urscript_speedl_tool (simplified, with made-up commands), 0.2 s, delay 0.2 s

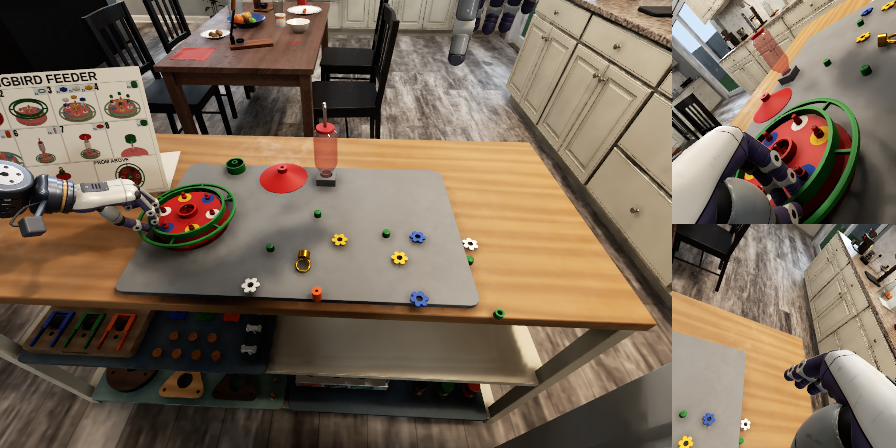R 139 96 364, 0 100 0, 46 0 89, 96, tips 15 -12 123, 21 106 124, 4 106 125, -13 107 122, -28 104 102. L -396 478 460, 24 96 14, -76 28 -58, 1, tips 15 -38 124, 24 -54 126, 6 -54 125, -10 -43 56, -22 -41 51. Base. Head 2 46. Camera 540, 0 72 69, 100 0 0

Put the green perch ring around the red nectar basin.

right: speedl(in_tool([0.000, 0.000, 0.000, 0.00, 0.00, 0.00]), a=5)
right: rq_move(0)
right: set_thumb([0.000, 0.000, 0.000])
right: set_index([0.000, 0.000, 0.000])
right: set_middle([0.000, 0.000, 0.000])
right: set_ring([0.000, 0.000, 0.000])
right: set_little([0.000, 0.000, 0.000])
left: speedl(in_tool([0.000, 0.000, 0.000, 0.00, 0.00, 0.00]), a=5)
left: rq_move(233)
left: set_thumb([0.000, 0.028, 0.001])
left: set_index([0.001, -0.018, 0.001])
left: set_middle([0.005, -0.022, -0.001])
left: set_ring([0.000, 0.000, 0.000])
left: set_little([0.000, 0.000, 0.000])
set_base([0.000, 0.000, 0.00])
set_head([0.00, 0.00])
